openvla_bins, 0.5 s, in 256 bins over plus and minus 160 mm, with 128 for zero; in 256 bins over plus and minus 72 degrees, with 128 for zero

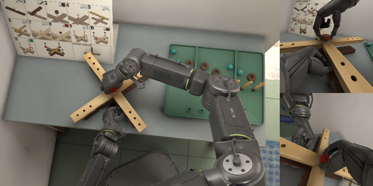R -103 -16 1071, 0 26 97, -93 34 -10, 23, tips 13 22 104, 20 58 105, 5 58 105, -8 34 53, -17 33 48. L -70 73 1113, 57 -22 79, 58 79 -20, 0, tips 15 -33 104, 14 -44 104, 6 -37 61, -8 -34 55, -18 -33 49. Base. Camera 1130, 0 -25 -97

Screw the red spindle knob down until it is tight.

128 128 127 129 148 209 25 128 132 126 128 126 127 128 125 127 128 128 125 128 128 126 128 128 128 128 128 128 0 128 128 128 128 128 128 128 128 128 128 128 128 128 128 128 128 128 128
